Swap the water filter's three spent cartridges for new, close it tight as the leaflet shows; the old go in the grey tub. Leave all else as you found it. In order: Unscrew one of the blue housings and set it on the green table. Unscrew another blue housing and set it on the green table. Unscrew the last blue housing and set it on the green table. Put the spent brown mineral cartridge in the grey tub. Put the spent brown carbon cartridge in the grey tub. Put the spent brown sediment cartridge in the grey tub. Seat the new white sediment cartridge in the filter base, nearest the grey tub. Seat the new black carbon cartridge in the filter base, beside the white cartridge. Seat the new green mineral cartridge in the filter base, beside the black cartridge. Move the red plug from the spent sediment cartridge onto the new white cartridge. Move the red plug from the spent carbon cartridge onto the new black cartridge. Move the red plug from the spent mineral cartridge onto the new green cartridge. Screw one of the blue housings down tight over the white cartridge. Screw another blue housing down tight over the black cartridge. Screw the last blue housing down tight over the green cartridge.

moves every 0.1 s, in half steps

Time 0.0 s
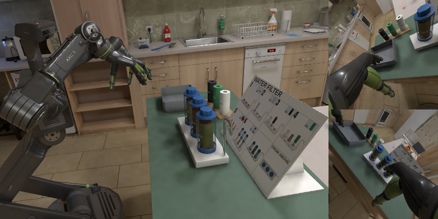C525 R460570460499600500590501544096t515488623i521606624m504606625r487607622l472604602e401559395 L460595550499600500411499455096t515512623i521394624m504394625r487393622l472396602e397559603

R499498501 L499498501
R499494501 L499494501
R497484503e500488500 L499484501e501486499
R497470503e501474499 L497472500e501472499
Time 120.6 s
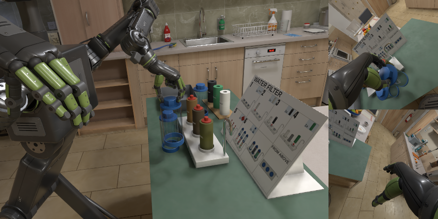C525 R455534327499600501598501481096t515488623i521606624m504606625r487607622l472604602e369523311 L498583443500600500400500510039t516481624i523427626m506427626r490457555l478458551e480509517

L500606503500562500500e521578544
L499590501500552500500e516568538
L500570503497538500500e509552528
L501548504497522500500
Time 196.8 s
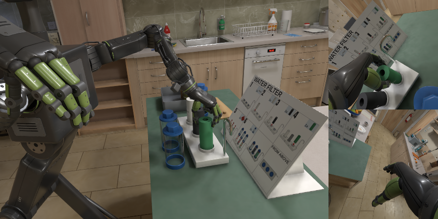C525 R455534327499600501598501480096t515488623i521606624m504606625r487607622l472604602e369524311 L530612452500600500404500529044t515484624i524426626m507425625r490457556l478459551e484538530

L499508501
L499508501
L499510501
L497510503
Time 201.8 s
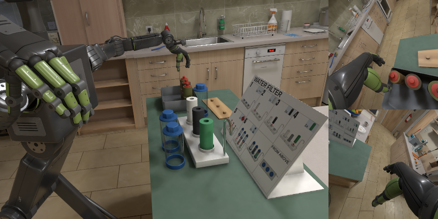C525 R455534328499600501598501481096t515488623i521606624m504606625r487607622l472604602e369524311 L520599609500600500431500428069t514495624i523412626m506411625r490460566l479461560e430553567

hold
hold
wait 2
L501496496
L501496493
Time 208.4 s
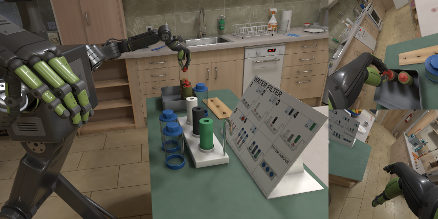C525 R455534328499600501598501480096t515488623i521606624m504606625r487607622l472604602e369524311 L520590579500600501419500441007t515466624i524444625m507443626r490457556l478458551e425557567

L501498419499516501500
L502496418500516500500
L502498418500516500500t501489497i499505498
L501498419500516500500t501488496
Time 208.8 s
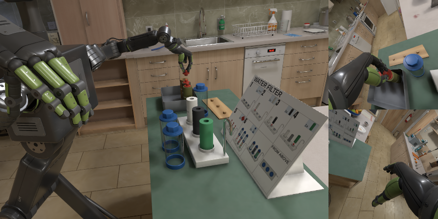C525 R455534328499600501598501480096t515488623i521606624m504606625r487607622l472604602e369524311 L521590564500600501413500450007t515466624i524444625m507443626r490457556l478458551e425556567

L501498419497516500500
L501500419497514500500t500489497
L501500419500514500500t500490497i498504498m499506497
L501498419500516500500t500492498
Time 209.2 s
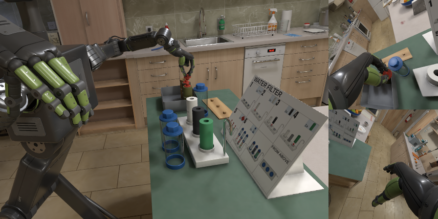C525 R455534328499600501598501480096t515488623i521606624m504606625r487607622l472604602e369524311 L521590544500600500408501462007t515466624i524444625m506444626r490457556l478458551e429553567

L500498418500516500500t501490497
L501498419500516500500t500491498m500505498
L501498419499516501500i500504499
L501498419499516501500t500491497
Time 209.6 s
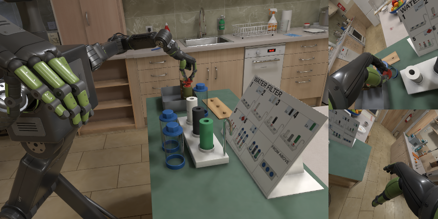C525 R455534328499600501598501480096t515488623i521606624m504606625r487607622l472604602e369524311 L521590528500600500404500472008t515466625i523444625m506444626r490457556l478458551e435550566

L501498419500516500500
L501506422500514500500
L501514431500512500500e538478484
L501522456500508500500e523482491
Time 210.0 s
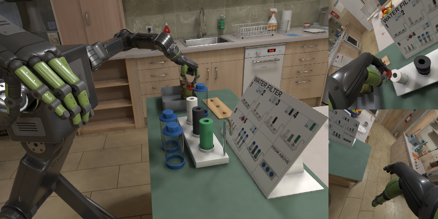C525 R455534327499600501598501480096t515488623i521606624m504606625r487607622l472604602e369524311 L522592511500600501402500482008t515466624i524444625m506443626r490457556l478458551e444545563

L501524482499504499500
L499518496
hold
hold
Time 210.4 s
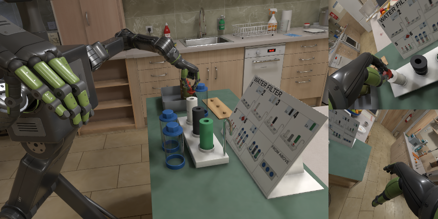C525 R455534328499600501598501481096t515488623i521606624m504606625r487607622l472604602e369524311 L522596509501600500401501484008t515466624i524444625m506443626r490457556l478458551e446544563

hold
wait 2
L500498503
L499500504
hold
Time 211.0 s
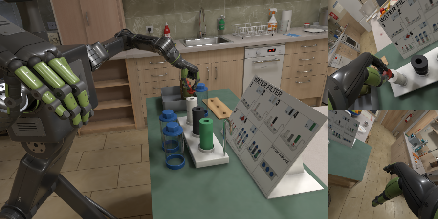C525 R455534327499600501598501480096t515488623i521606624m504606625r487607622l472604602e369524311 L522596509501600500401500484008t515466624i524444625m506443626r490457556l478458551e445545563

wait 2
L500500500
L500502500
L501506501
L501508501
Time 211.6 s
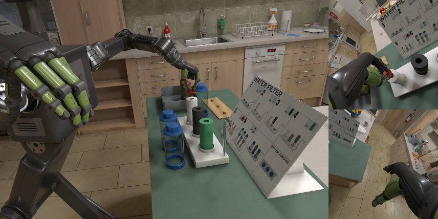C525 R455534327499600501598501480096t515488623i521606624m504606625r487607622l472604602e369524311 L522597509500600500401500484008t515466624i524444625m506443626r490457556l478458551e445545563

L501510501
L501510501
L500510500
L500510500
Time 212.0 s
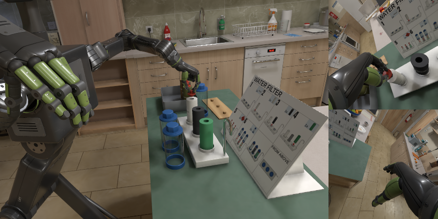C525 R455534328499600501598501481096t515488623i521606624m504606625r487607622l472604602e369524311 L522599510500600500401500484008t515466624i524444625m506443626r490457556l478458551e445545563

L500510500
L500508500
L500508500
L500510500
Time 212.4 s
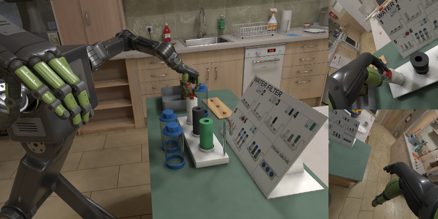C525 R455534328499600501598501481096t515488623i521606624m504606625r487607622l472604602e369524311 L522602510500600500401500484008t515466624i524444625m506443626r490457556l478458551e446545563

L500510500
L497510500
L497510500
L500510500
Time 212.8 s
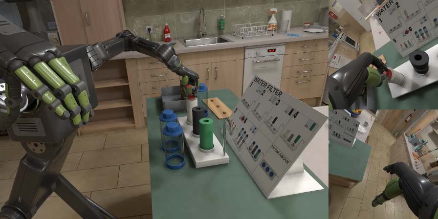C525 R455534327499600501598501481096t515488623i521606624m504606625r487607622l472604602e369524311 L522604510500600500401500484008t515466624i524444625m506443626r490457556l478458551e446546563

L500510500
L500510500
L500498500t501490497m500506497
hold
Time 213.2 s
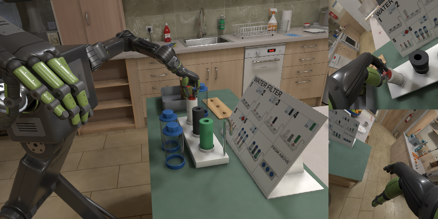C525 R455534327499600501598501480096t515488623i521606624m504606625r487607622l472604602e369524311 L522605509501600500401501484007t515466624i524444625m506444625r490457556l478458551e446546562

hold
L499500501
hold
hold
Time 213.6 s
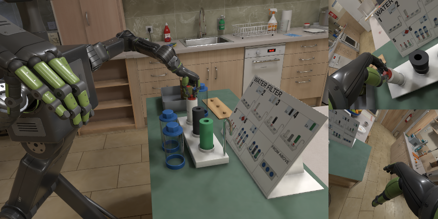C525 R455534327499600501598501481096t515488623i521606624m504606625r487607622l472604602e369524311 L522605510501600500401501484008t516466624i524444625m507444625r490457556l478458551e446546562

Lt500493498i499503499m499504498
Lt500498500i500501500m500501500
Lt500502500i500498500m500498500
Lt500504500i500496500m501496500
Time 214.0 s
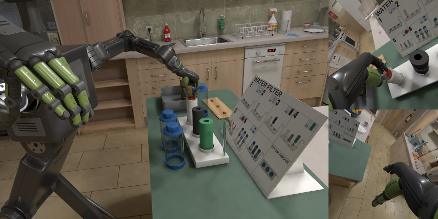C525 R455534327499600501598501480096t515488623i521606624m504606625r487607622l472604602e369524311 L522605510501600500401501484009t516467624i524443625m507443626r490457556l478458551e446546562

L500498500500498500500t500507500i500491500m500491500r500500501l500500501
L500496500t500514500i500484500m500484500r500500503
L500486500t500509500i500488500m500488500r500501504l501502505
L499472504m500493500r500502507l500501503
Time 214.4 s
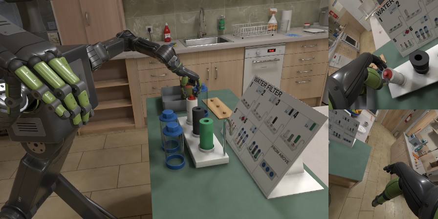C525 R455534328499600501598501481096t515488623i521606624m504606625r487607622l472604602e369524311 L522604510500600500401500483031t516477624i524431625m507431625r490457558l478459552e446546562

L499454527500496500500l501503504
L499446552500492500500r500500503l501502503
L499464583500484500500r500500502
L499488606500480500500r500500502l500500502
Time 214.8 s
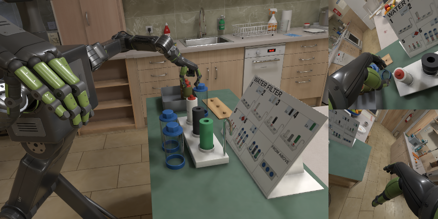C525 R455534327499600501598501480096t515488623i521606624m504606625r487607622l472604602e369524311 L522595520501600500403501476037t516479624i524428625m507427625r490459564l479462557e439548565

L499498617499478501500
L499500617500476500500r500501501
L500500616500476500500l500499501
L500498616500478500500e473520502
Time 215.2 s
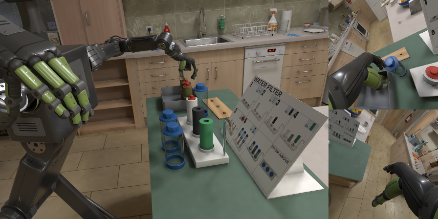C525 R455534328499600501598501480096t515488623i521606624m504606625r487607622l472604602e369524311 L522595546500600499408500460037t516479624i524428625m507427625r490460566l479462559e429553567

L499498615503478500500e479520501
L499498615503476500500
L500500616500476500500
L500500613500478500500
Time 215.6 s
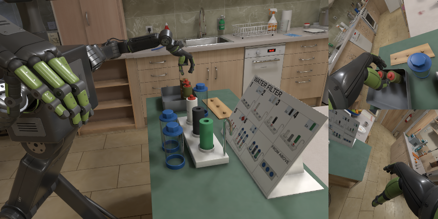C525 R455534328499600501598501481096t515488623i521606624m504606625r487607622l472604602e369524311 L522595569500600500416500446037t516479624i524428625m507427625r490460566l478461559e426556567

L500504602500480500500
L500508585501482499500
L500516551503488500500
L501520518
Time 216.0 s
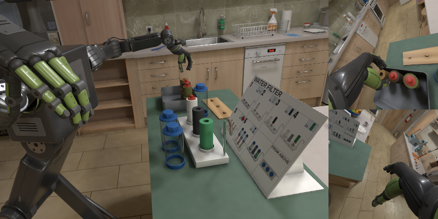C525 R455534328499600501598501481096t515488623i521606624m504606625r487607622l472604602e369524311 L521597590500600499424499434037t516479624i524428625m507427625r490460566l478461559e427555567

L501514504
hold
L500498497
hold
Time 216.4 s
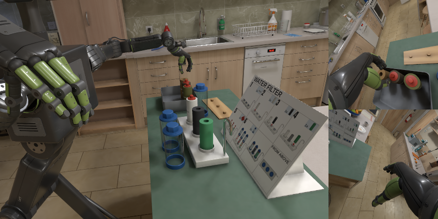C525 R455534328499600501598501481096t515488623i521606624m504606625r487607622l472604602e369524311 L522599591500600500425500434037t516479624i524428625m507427625r490460566l478461559e427554567

hold
hold
L500498497
hold
L500498497
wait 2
L500508497t499495500i500505500m500505500
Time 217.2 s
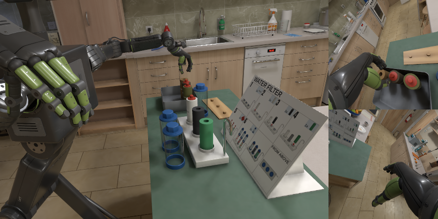C525 R455534328499600501598501480096t515488623i521606624m504606625r487607622l472604602e369524311 L522599591500600500425500434037t516479624i524428625m507427625r490460566l478461559e427554567

L500522497
L500536497i500505500m500506500e499508499
L500544497t500496500i500503500
L500538500
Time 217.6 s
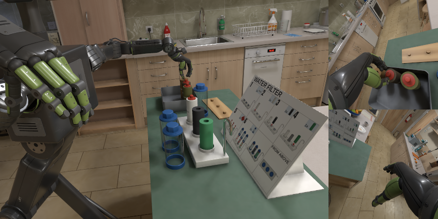C525 R455534328499600501598501481096t515488623i521606624m504606625r487607622l472604602e369524311 L522608591499600500425500434025t515474624i524434625m507434626r490460566l478461559e427555567

L499528499t501493498i499504499m499504498r500499498l500500498
L500514497t500499500i500501500m500502500r500499500l501500500
Lt500495499i499503499m500503499r500500499l501500499
Lt500501500i500499500m500499500r500500501l500500501
Lt500501501m500498501l500500501
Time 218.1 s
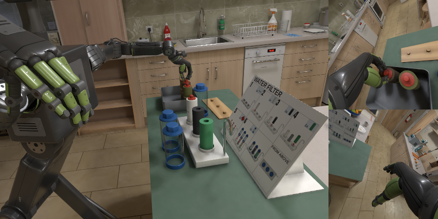C525 R455534328499600501598501480096t515488623i521606624m504606625r487607622l472604602e369524311 L522611590500600500425500434019t515470624i523436625m506436625r490460565l479461559e427555567

Lt500503501m500498501r500500501
L500502500i500499501
L500506500
L500508497
L500508497
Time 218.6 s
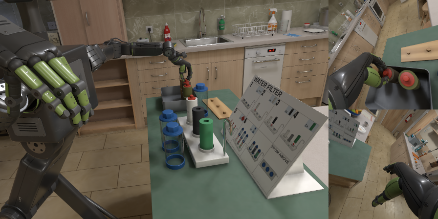C525 R455534328499600501598501480096t515488623i521606624m504606625r487607622l472604602e369524311 L522612591500600500425500434022t515472624i523434626m506435625r490460566l479461560e427555567

L501508499
L500508500
L499498499
Lm500498501
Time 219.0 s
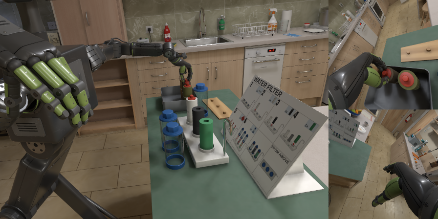C525 R455534328499600501598501480096t515488623i521606624m504606625r487607622l472604602e369524311 L522613590500600500424500434022t515472624i523435626m506435625r490460566l479461560e427555567

hold
hold
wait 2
L500496500
L500492500
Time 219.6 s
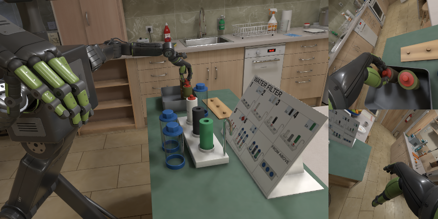C525 R455534328499600501598501480096t515488623i521606624m504606625r487607622l472604602e369524311 L522613591500600500425500434022t515472624i523435626m506435625r490460566l479461560e427555567

hold
hold
hold
Lt500495500i500506500m500505500
L500498497500498500500
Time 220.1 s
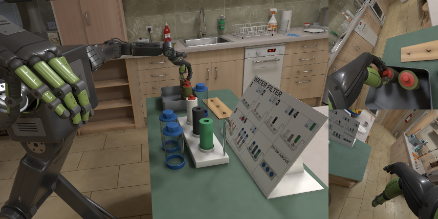C525 R455534328499600501598501480096t515488623i521606624m504606625r487607622l472604602e369524311 L522612591500600500425500434021t515471624i523435626m506435626r490460566l479461560e427555567

Lt500495500i500506500m500506500
Lt500496500i500506500m500506500
Lt500496500i500506500m500506500
Lt500501500m500506500
